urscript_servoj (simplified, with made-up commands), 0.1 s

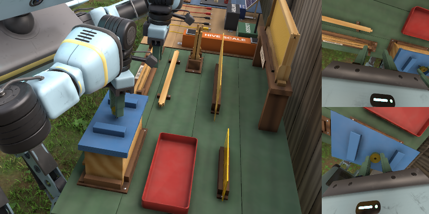R joints 134 -1 -79 98 -76 98 -139, 363 87 165, 0 0 -100, 87 -49 0, 28. L joints 152 76 -87 134 -60 108 -92, 320 325 199, 1 0 -100, 43 -90 0, 44. Torso joints 358. Base. Camera 855 -493 698, -43 70 -57, 82 57 8
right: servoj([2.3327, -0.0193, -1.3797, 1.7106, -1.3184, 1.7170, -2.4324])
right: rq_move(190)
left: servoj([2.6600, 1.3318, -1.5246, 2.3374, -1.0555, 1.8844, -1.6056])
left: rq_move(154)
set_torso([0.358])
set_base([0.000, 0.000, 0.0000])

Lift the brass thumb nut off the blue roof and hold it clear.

right: servoj([2.3324, -0.0201, -1.3801, 1.7109, -1.3175, 1.7174, -2.4322])
right: rq_move(255)
set_base([0.000, 0.000, 0.0001])
